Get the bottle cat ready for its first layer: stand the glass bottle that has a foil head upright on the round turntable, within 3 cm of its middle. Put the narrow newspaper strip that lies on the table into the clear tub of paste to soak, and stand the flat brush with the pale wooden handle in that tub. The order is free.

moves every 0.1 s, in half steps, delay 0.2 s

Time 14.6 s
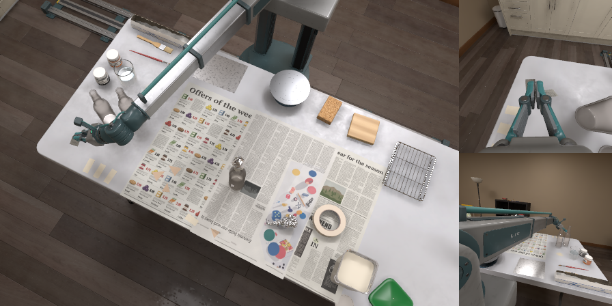C568 R365820394418555516519500598001e426788405

R611438443500478500500
R611440443500478500500
R611440443500476500500
R611440443500476500500
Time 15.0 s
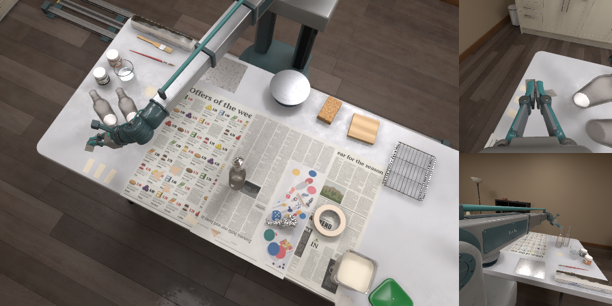C568 R384810385417555505506500600001e444779402

R611440443498478500500
R611440443500478500500
R611440443500478500500
R613444443500476500500
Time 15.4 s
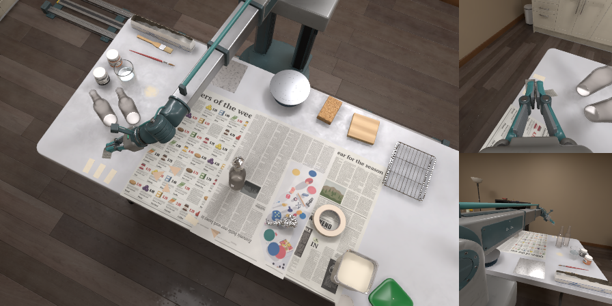C568 R403800375417555494493500600001e461769400

R615448444500476500500
R615450444500478500500
R617454442500478500500
R619460440500478498500
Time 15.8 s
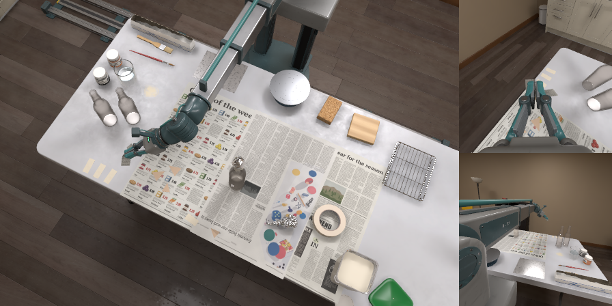C568 R422790366418555483479500598001e478761398

R619464440500476498500
R619470440500476500500
R621474438498476500500
R623478438498478500500
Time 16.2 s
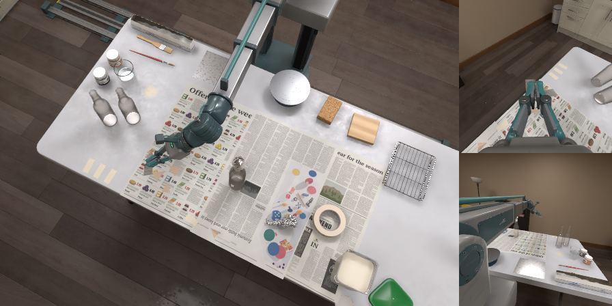C568 R443783356422555472467500594001e495754395

R623482438500478500500
R625488438500478500500
R625492438500476500500
R625496438500476500500
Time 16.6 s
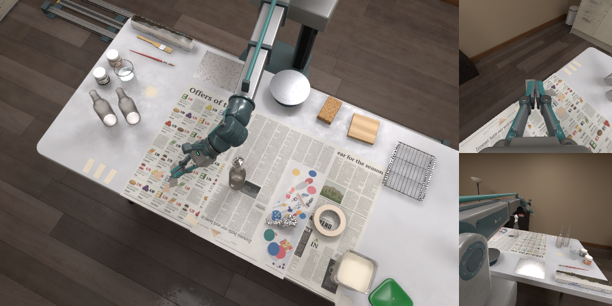C568 R464779345426555462455500589001e511751391

R623500438500476500500
R625502438500476500500
R625504438500476498500
R625506440500478498500
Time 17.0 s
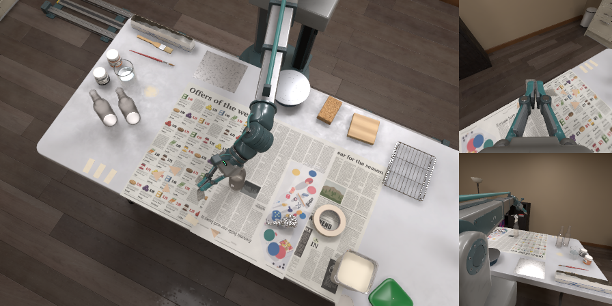C568 R485779334431555452443500582001e527750387

R625508440500478500500
R625512438500478500500
R625514438500476500500
R623516438500476500500
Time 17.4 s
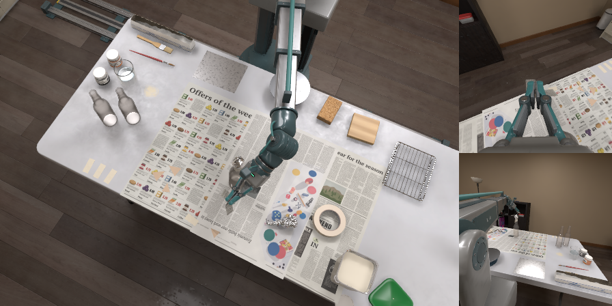C568 R506780324438555444433500574001e542750381

R623518440500476500500
R625520440500476498500
R623522440498476498500
R623524438498476500500
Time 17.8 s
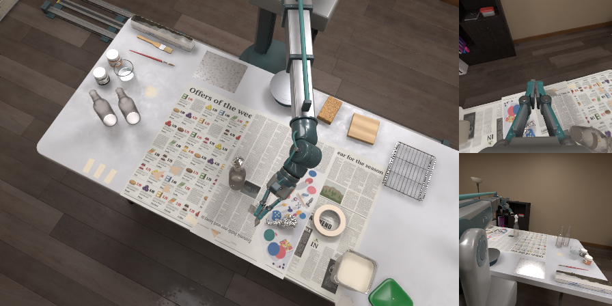C568 R528782313446555436423499564001e557753375

R623526440500478500500
R623528440500478500500
R623530440500478500500
R623530440500476500500
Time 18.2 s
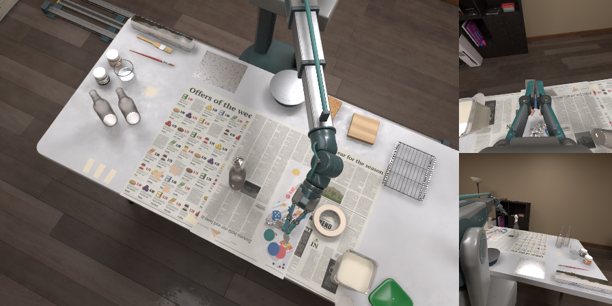C568 R549787303455555429415500553001e571756369

R623530440500476500500
R623530442500476498500
R623532442500476498500
R623532442500476500500
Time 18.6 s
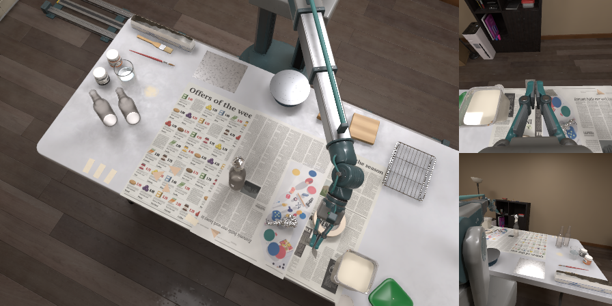C568 R570792293465555424409500541001e585761362

R621530442500478500500
R611528445500480500500
R601524451500482500500
R583522459500484500500
